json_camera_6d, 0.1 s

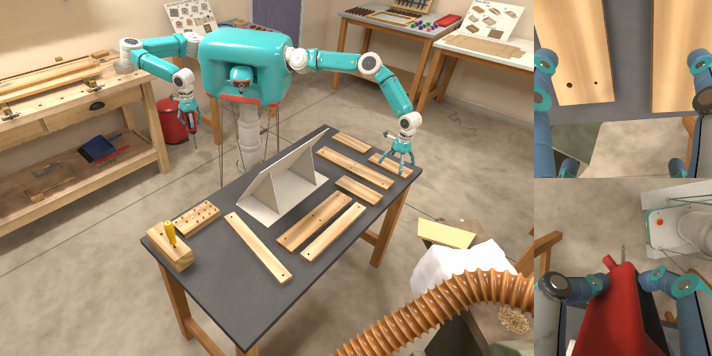R -343 -249 1528, 1 76 65, 95 -20 22, 36, tips 0 -23 122, 24 0 122, 0 26 122, -25 0 122. L 585 -70 1518, -1 76 65, 7 -65 76, 126, tips 0 72 124, 73 0 123, 0 -72 123, -72 0 123. Base. Camera 1033, 1 -76 -65
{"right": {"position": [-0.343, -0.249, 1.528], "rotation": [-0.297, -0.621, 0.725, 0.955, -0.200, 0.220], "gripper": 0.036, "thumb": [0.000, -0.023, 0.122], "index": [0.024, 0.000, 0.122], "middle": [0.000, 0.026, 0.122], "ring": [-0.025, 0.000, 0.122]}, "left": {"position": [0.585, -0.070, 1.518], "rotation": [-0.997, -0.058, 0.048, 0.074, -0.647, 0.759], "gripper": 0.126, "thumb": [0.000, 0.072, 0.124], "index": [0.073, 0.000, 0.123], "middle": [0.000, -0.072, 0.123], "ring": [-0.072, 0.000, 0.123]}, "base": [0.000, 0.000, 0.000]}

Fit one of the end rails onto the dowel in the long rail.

{"right": {"position": [-0.344, -0.249, 1.527], "rotation": [-0.297, -0.622, 0.725, 0.955, -0.201, 0.219], "gripper": 0.021, "thumb": [0.000, 0.008, 0.102], "index": [-0.019, 0.002, 0.087], "middle": [-0.001, -0.019, 0.085], "ring": [0.019, 0.002, 0.084]}, "left": {"position": [0.584, -0.069, 1.517], "rotation": [-0.997, -0.057, 0.049, 0.075, -0.649, 0.758], "gripper": 0.126, "thumb": [0.000, 0.072, 0.124], "index": [0.073, 0.000, 0.124], "middle": [0.000, -0.072, 0.123], "ring": [-0.072, 0.000, 0.124]}, "base": [-0.035, -0.002, 0.068]}
